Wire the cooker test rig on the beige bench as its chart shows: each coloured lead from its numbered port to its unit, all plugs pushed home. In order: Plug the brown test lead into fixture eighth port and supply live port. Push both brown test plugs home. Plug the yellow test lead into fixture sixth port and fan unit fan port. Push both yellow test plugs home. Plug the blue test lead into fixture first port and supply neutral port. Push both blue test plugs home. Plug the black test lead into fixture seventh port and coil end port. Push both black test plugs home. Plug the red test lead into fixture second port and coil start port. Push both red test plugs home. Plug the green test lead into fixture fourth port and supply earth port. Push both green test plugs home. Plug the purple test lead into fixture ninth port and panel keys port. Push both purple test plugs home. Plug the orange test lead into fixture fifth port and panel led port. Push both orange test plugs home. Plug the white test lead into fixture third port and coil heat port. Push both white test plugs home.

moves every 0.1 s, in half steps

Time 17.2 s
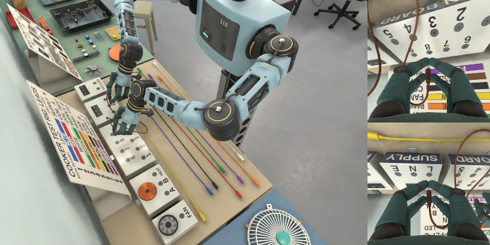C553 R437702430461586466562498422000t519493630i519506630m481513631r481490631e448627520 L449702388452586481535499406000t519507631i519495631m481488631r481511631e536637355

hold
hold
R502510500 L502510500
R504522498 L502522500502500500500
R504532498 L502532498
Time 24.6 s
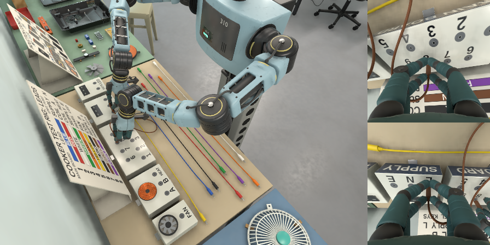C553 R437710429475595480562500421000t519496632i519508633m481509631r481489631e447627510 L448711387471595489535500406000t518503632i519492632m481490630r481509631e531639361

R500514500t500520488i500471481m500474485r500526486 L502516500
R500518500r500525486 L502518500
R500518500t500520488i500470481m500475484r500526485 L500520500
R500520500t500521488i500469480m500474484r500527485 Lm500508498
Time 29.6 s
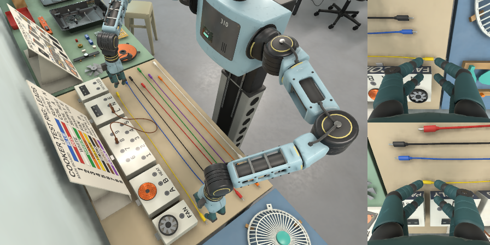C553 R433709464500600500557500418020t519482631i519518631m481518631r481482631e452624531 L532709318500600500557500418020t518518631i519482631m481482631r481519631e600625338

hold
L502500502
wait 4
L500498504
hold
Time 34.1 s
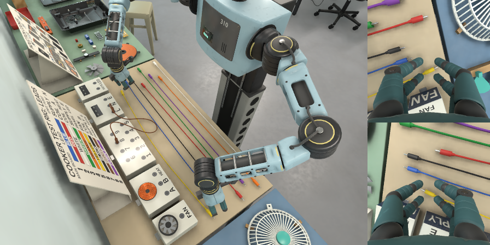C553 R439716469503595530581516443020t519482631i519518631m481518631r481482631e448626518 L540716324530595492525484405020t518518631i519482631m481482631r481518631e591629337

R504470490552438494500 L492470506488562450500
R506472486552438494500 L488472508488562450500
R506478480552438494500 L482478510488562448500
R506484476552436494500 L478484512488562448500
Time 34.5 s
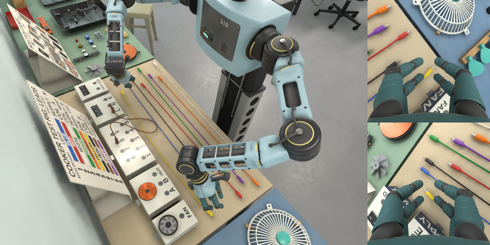C553 R439712468491583555595524479020t519482631i519518631m481518631r481482631e446626503 L539712324548583473487476404020t518518631i519482631m481482631r481518631e580630336

R504494472550436494500e511512386 L474494512488562448500
R502502472550438494500 L472502512490562450500
R502510474550438494500 L474510510490562450500
R502516476550438494500 L478514508488562452500
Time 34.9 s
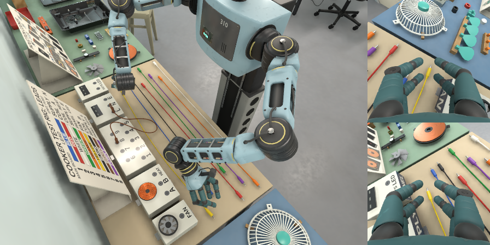C553 R439712463472566570596520519020t519482631i519518631m481518631r481482631e448628486 L535711325556566450449481416020t518518631i519482631m481482631r481518631e567633338

R502518480548438494500 L482518508488560452500
R502520484546440494500 L484520508488558454500
R500520488540448496500 L488520506490550460500
R502520492532458496500 L490518506492540468500
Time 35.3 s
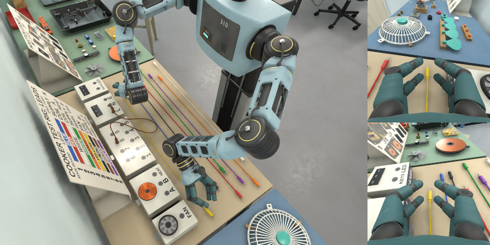C553 R438714460451549572585507553020t519482631i519518631m481518631r481482631e453633474 L532714326552548429422493438020t518518631i519482631m481482631r481518631e557638342

R502516494522472498500 L494514504496528480500
R502512498512484498500 L498512504498516488500
R502508500 L500508504
R500506502 L500506504500504498500
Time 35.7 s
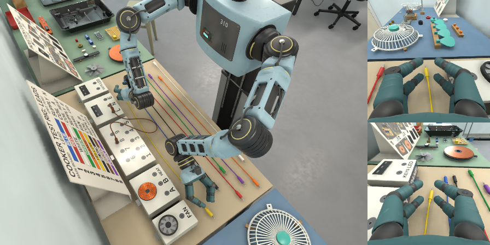C553 R438716459443543570578500563020t519482631i519518631m481518631r481482631e456636470 L531716326547542422414500448020t518518631i519482631m481482631r481518631e554640344

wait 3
R502500502
hold
hold
R502516500500502500500 L502514502500496500500
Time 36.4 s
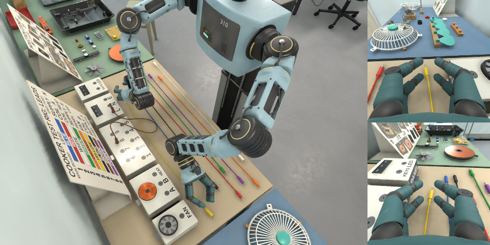C553 R438717459443543570577500563020t519482631i519518631m481518631r481482631e456636470 L531717326546542422414500449020t518518631i519482631m481482631r481518631e554640344

R504532498500504500500 L502530500500494500500
R502542500 L504542498500494500500
R500540504 L506540498
R496530512 L510530492
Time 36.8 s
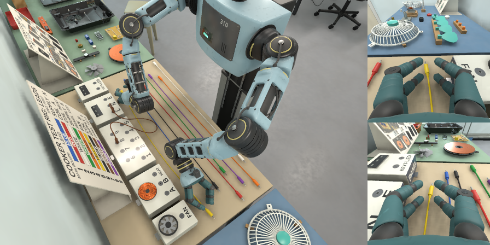C553 R438723459444542571579500562020t519482631i519518631m481518631r481482631e458641469 L531722325549542423416500446020t518518631i519482631m481482631r481518631e552643346

R494520518 L514520488
R492512522 L516512484
R490508524 L518508482
R488504526e492496510 L518504482
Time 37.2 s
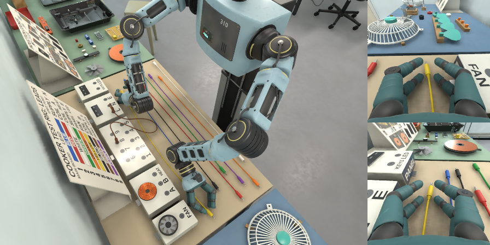C553 R437725462444542571578500562020t519482631i519518631m481518631r481482631e458643470 L533725323549542424416500446020t518518631i519482631m481482631r481518631e553644346

R490502524e494494506 L518502484
R492502518 L512500490
R496502512
hold
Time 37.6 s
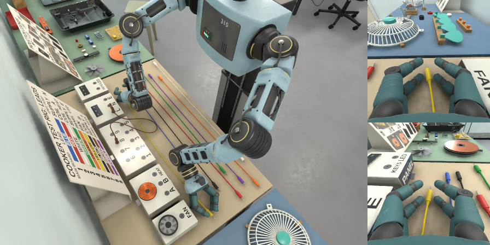C553 R436725465444543571578500562020t519482631i519518631m481518631r481482631e457641471 L535725321549542423416500446020t518518631i519482631m481482631r481518631e555644345

Lm500499501r500501501
hold
L502500500
Rt500505500i500495500m500496501r500505500 Lt500495500i500505500m500504500r500496500
Rm500496500 Lm500505500r500495500
Rt500505500i500495500m500495500r500505500 Lt500495500r500495500
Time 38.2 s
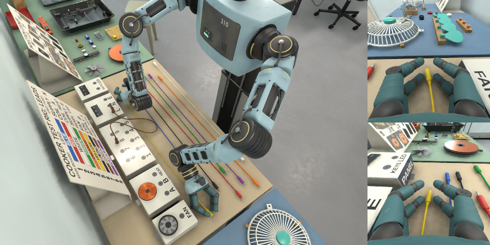C553 R436725465444543571578500562014t519485631i519515631m481516631r481484631e457641471 L535725321548542423416500446014t518515631i519485631m481484631r481516631e555644345

Rt500506500i500495500m500494500r500506500 Lt500495500i500505500m500505500r500495500
Rt500505500i500495500r500506500 Lt500495500i500505500m500505500r500494500
Rt500506500i500495500m500494500r500506500 Lt500495500m500505500r500494500
Rt500506500i500495500m500498500r500502500 Lt500495500i500505500m500501500r500496500
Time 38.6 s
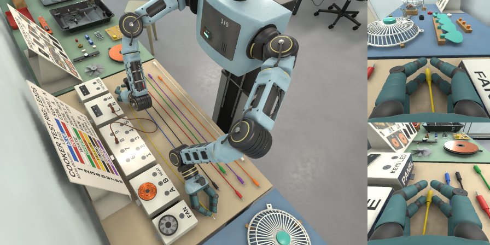C553 R435725465444542571578500562002t519491631i519510631m481513632r481488632e457641471 L535725321548542423416500446003t518509631i519490631m481487632r481513632e555644345

Ri500495500m500499499r500501499 Lt500495500i500505500r500499499
Rt500501499i500499499m500496498r500504498 Li500505500
Rt500503497i500494497m500490496r500510496 Lt500498498i500503498m500507497r500493497
R500502502t500504498 L502500502t500496498i500505497m500509497r500490497
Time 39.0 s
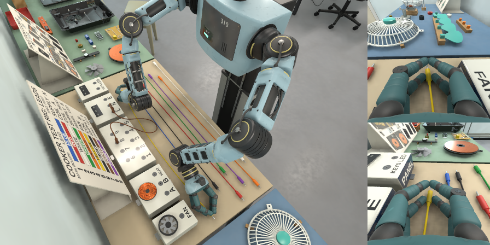C553 R435725465444542571578500562000t519494631i519508631m481513632r481489631e457641471 L535725321549542423416500446000t518506632i519493632m481487632r481513632e555644345

R500496500t500504498 L500494502t500496498i500505497m500509497r500490497
R500490500 L498488504
R502478498 L498478504
R504468498 L500468504
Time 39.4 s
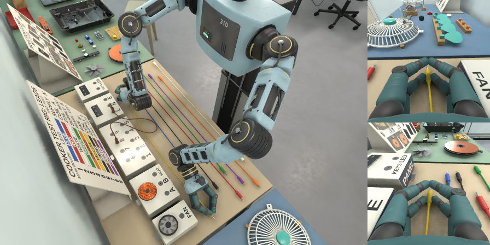C553 R435724465444543571578500562000t519495630i519507631m481513631r481489631e456640472 L535724321549542423416500446000t518505631i519493631m481487632r481511632e555643345

R504462500 L500460506
R502458500t500503499 L500458506
R502464500 L500462504
R502470500 L498468502
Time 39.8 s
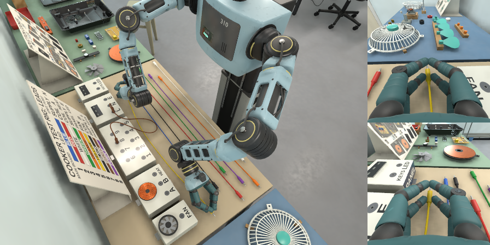C553 R436718464444543571578500562000t519495631i519507631m481513631r481489631e454636473 L535718321548543424416500447000t518505631i519493631m481487632r481511632e557639343

R502480500 L500478502
hold
hold
hold
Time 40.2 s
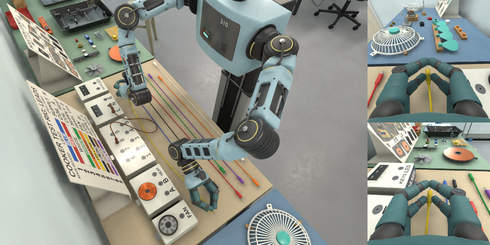C553 R436716464444543571578500562000t519495631i519507631m481513631r481489631e454634473 L535716321549542424416500446000t518505631i519493631m481487632r481511632e557638342

hold
R512496510 L512496510
R528494520 L526494522
R554488538 L552488540
R576484551 L574484555e534490486
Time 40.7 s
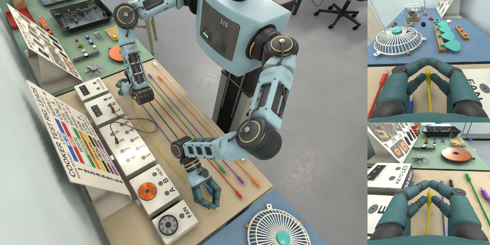C553 R439715466444543571578500562000t519495631i519507631m481513631r481489631e453634475 L538715324548542423415500447000t518505631i519493631m481488632r481511632e560637341

R592480563e492496516 L590480565
R603478567 L599478571
R605478569 L603476573e530488490
R607478571 L605476575e510482494
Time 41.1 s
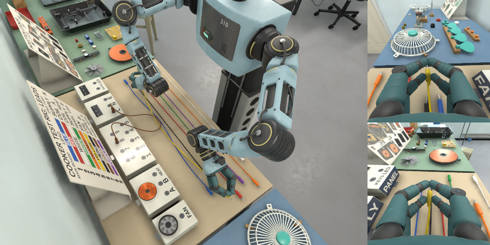C553 R454712476443543570578500563000t519495631i519507631m481513631r481489631e452633478 L552712334548543423415500447000t518505631i519493631m481488632r481511632e566636339

R607478571e502514500 L605476577e496480498
R601476569e508508486 L601476573e488484500
R572476549e508496480 L572478551e486486500
R538472524e504480480 L538478528e488486500
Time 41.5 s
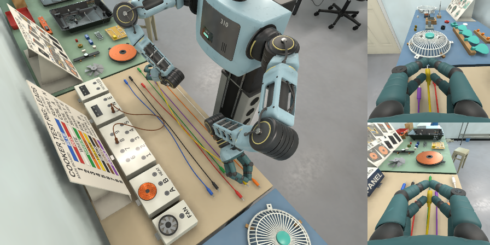C553 R470708486443543570578501563000t519495631i519507631m481513631r481489631e452634477 L567708346547543423415499447000t518505631i519493631m481488632r481511632e566633338

R506460498500504500500e498456482 L510472506500496500500e496474496
R488446478496506500500e494436488 L492462494500494504500e508464492
R482432458486510502500e494408488 L484450488502488514500e532452488
R480422440476514502500e494398500 L478440484502482526500e556440484
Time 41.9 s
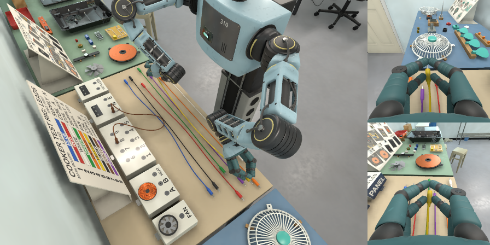C553 R470701484445545570579502561000t519495631i519507631m481513631r481489631e452625475 L568703346549544425417498445000t518505631i519493631m481488632r481511632e567628337

R481416416462522504500 L472430478506474540500
R483416396450528504500 L464424472506468552500
R485424378440532504500 L450424466508464560500e630456501
R487434366436536506500 L442426460508460564500e630478511
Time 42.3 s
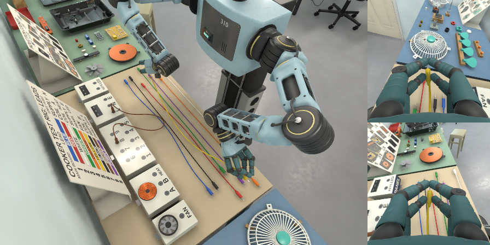C553 R467689468453560565587517547000t519495631i519507631m481513631r481489631e450610478 L562692342547559435429481432000t518505631i519493631m481488632r481511632e584618335

R489446358432536507500 L440432460509460568500e620498519
R493456354432536507500 L442440462509458568500e602506521
R495466350430536505500 L440450462509458570500
R499476348430536505500 L434460462509458570500
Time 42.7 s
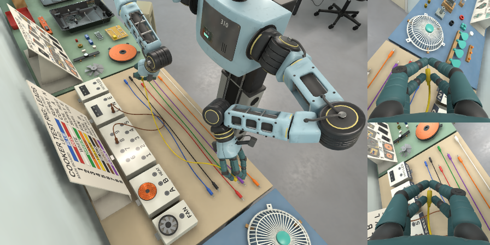C553 R466681445463580547593532520000t519495631i519507631m481512631r481489631e451605479 L552683336535578448458464417000t518505631i519493631m481488632r481511632e601617338

R499486346430538505500e510498474 L426472459509458570500
R499496344430538505500e514504464 L422486459509458568500
R499506342430536505500e512522462 L418502457511458570500
R499514342430536507500 L416516459511458570500
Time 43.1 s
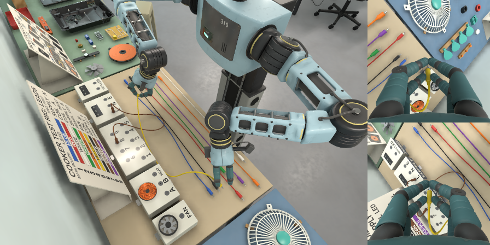C553 R466680419468592522593535488000t519495631i519507631m481512631r481489631e453606473 L540681329514590459493459409000t518505631i519493631m481488632r481511632e606618340

R497524342428536507500 L418532459511458570500
R495534342428536507500 L422546463511458570500
R493546350428536505500 L428558467511458570500
R491556362430536505500 L436564470509460570500
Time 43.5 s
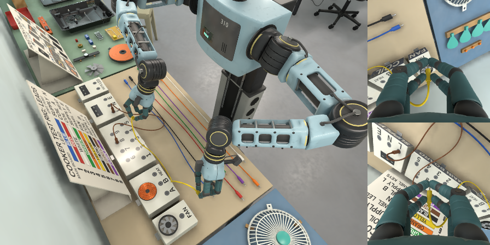C553 R466685393466594494586528457000t519495631i519507631m481512631r481489631e457612465 L526687322489593464529469410000t518505631i519493631m481488632r481510632e607619340

R487564382436532504500 L448566478508464564500
R485568404444526504500 L458562484508470556500
R483566430456520504500 L470556490506478542500
R482562452468514504500 L478548494504484528500
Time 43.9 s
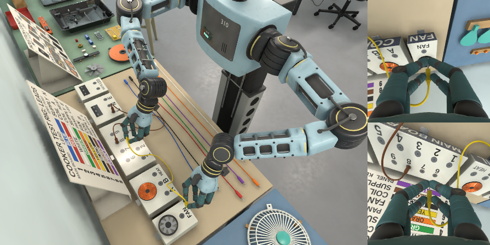C553 R463695375462588472577514437000t519495631i519507631m481512631r481490631e460622460 L518697318467587464553485416000t518505631i519493631m481488632r481510632e607620341

R486550470 L484536496502492516500
R488538484 L490524498
R494524494
Re506504492 L498506502
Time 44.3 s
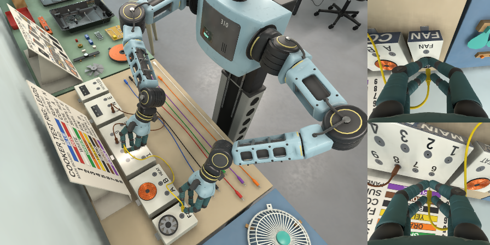C553 R461701371460585467574510434000t519495631i519507631m481512631r481489631e462627458 L515702317463585463557490418000t518505631i519493631m481488632r481510632e605621340

R500504502
hold
hold
hold
hold
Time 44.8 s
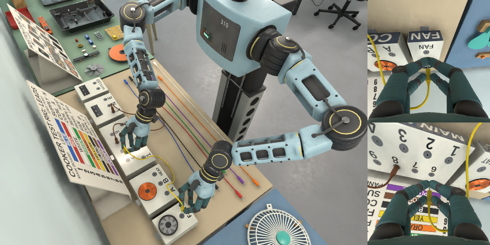C553 R461702371460585467575509434000t519495631i519507631m481512631r481490631e462626457 L515702317462585463557490418000t518505631i519493631m481488632r481510632e605621340

L502498504
R500500506
hold
hold
R500498504
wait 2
R500510502498500498500 L500510502502500502500
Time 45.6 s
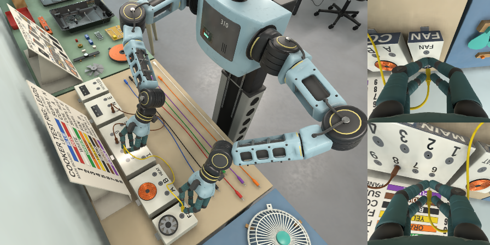C553 R461702371460585467575509434000t519495631i519507631m481512631r481489631e462626458 L515702317462585463557490418000t518505631i519493631m481488632r481510632e605621340

R500522502496500496500 L502522502504500504500
R500530502496500496500 L502532502504500506500
R500534500496500494500 L502536502504500508500
R502534500496500494500 L502536500506500508500
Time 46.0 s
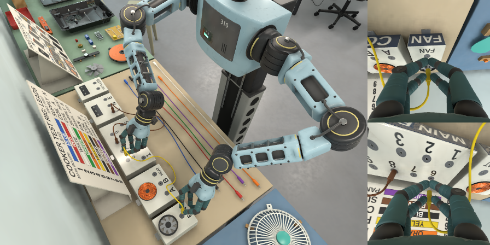C553 R461706371462586465575507434000t519495631i519507631m481512631r481490631e462629458 L515707317460585465557493418000t518505631i519493631m481488632r481510632e604622339

R502532500 L502534500506500508500
R502524502496498496500 L502524502
hold
hold
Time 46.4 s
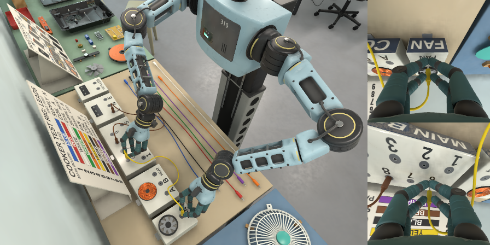C553 R461711370464586464575504434000t519495631i519507631m481512631r481490631e463632458 L515711317457584467557497418000t518505631i519493631m481488631r481510632e603623339

hold
hold
L500498502
hold
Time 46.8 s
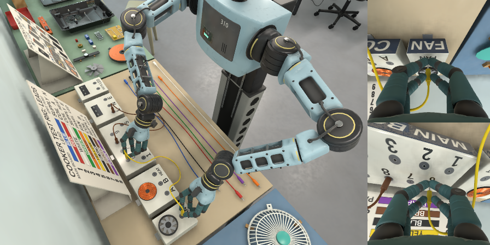C553 R461711370464586463575503434000t519495631i519507631m481512631r481490631e463632459 L516711317457584467557497418000t518505631i519493631m481488632r481510632e603623339

hold
R502502502500502502500 L500500504498500500500
R502504502 L500504504496500502500
R502508502 L500508504
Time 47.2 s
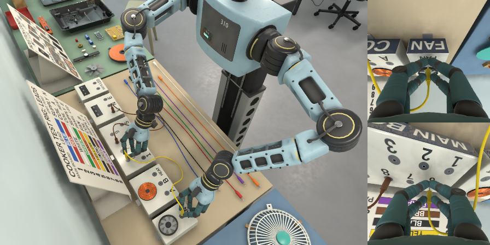C553 R461711370464586464575504434000t519495631i519507631m481512631r481490631e463632458 L515712317457584467557497418000t518505631i519493631m481488631r481510632e603623339

R500508504 L500508502
R500510504 L500510502e496508500
R500508504 L500508502e496510500
R500506502 L502506504
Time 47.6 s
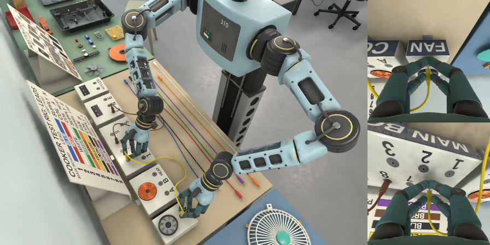C553 R461713370463586464575504434000t519495631i519507631m481512631r481490631e463633458 L515713317457583466557496418000t518505631i519493631m481488631r481510632e602624339

hold
R500502502
hold
hold
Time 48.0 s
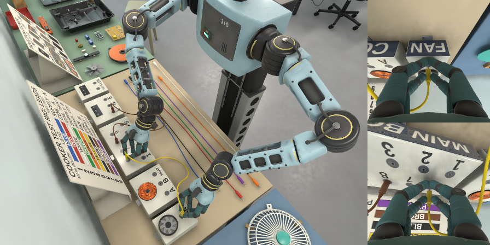C553 R461713370463585464575504434000t519495631i519507631m481512631r481490631e464633458 L515714317456583466557496418000t518505631i519493630m481488631r481510632e603625339

hold
R500502502504500498500t500504498i500493497m500490496r500509496 L500502502504500494500t500496498i500506497m500510496r500490496
R500502502508500494500t500505498m500489496r500510496 L500504502508500486500i500507497
R500504502512500490500i500492497 L500504502512500482500m500511496r500489496
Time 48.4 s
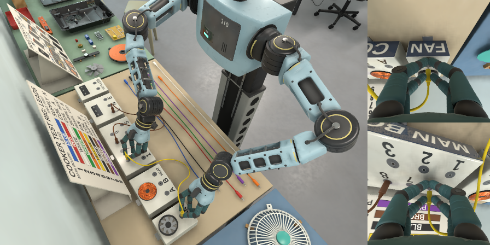C553 R461713370464586465575504434000t519495630i519507631m481512631r481490631e464633457 L515714317458585467557496418000t518505631i519493630m481488631r481510631e602624339

R500504502512500488500r500510496 L500504502512500480500
R500504500512500488500 L500504502514500480500t500495498i500507497
R500504500512500490500 L500504502512500480500
L500502502510500486500
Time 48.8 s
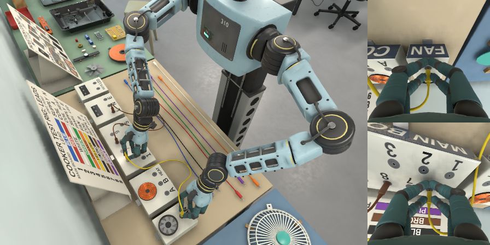C553 R461714370469590471575504434000t519495631i519507631m481512631r481490631e465634456 L516714317468591473557496418000t518505631i519493630m481488631r481510631e598624338

hold
R500502502502500498500
Lr500491496
hold
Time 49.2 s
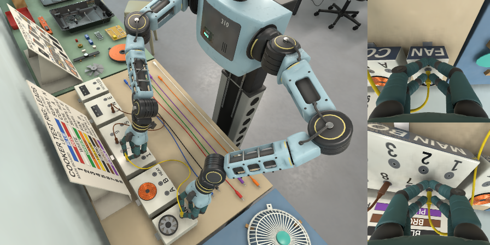C553 R461714370470591472575504434000t519495631i519507631m481512631r481490631e466634456 L516715317471592476557496418000t518505631i519493630m481490631r481508631e597624337

hold
Rt500503498i500494497m500491497r500509497 Lt500497498i500506497m500507496r500493496
Rt500497499i500500498m500496498r500503498 Lt500503499i500500499m500502498r500499498
Rt500491501i500507500m500503500r500496500 Lt500509500i500493500m500495500r500506500
Rt500489501i500510501m500505500r500494500 Lt500511501i500490501m500494501r500508501
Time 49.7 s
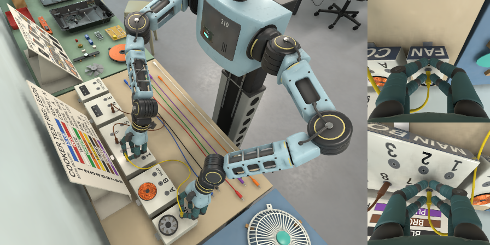C553 R461714370471592473575504434004t519490631i519510630m481513631r481488631e466634456 L516715317471593476557496418004t518511630i519490630m481488630r481511630e597624337

Rm500505500r500494500 Lm500493501r500508501
Ri500507501m500504500
Ri500507501m500502500r500498500 Li500495501m500498500r500502500
Ri500507502 Li500495501
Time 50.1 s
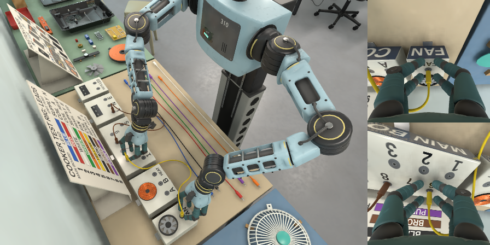C553 R461714370471592473575504434015t519483631i519514630m481517631r481483631e466634456 L516715317471593476557496418015t518517631i519485630m481483631r481517631e597624337

R500496502502500498500 L498494502502500498500i500495501
R500488500504500492500i500506502m500499500 L496486500504500496500
R498480500506500488500i500506502 L494478498508500494500i500497501
R496472498506500484500i500501500 L494472498512498494500i500501500
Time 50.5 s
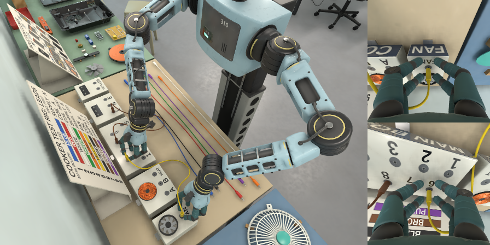C553 R461713370475593475575503434021t519483631i519520632m481517631r481483631e466634455 L515713317473594479557498418019t518517631i519481631m481483631r481517631e596623337

R498474500504500486500i500498499 L494474500
Ri500497499 L496480502506500496500
hold
Li500501500
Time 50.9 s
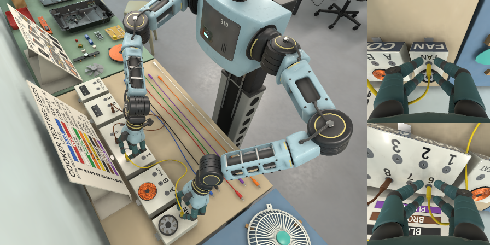C553 R460710370479595476575500434018t519483631i519518631m481516631r481483631e466633456 L514710317475595482557499418018t518517631i519482631m481483631r481517631e596622337

hold
hold
Rt500505500i500495500m500495500r500504500 Lt500495500i500505500m500505500r500495500
hold
Rt500506500i500495500m500495500r500505500 Lt500494500i500505500m500505500r500495500
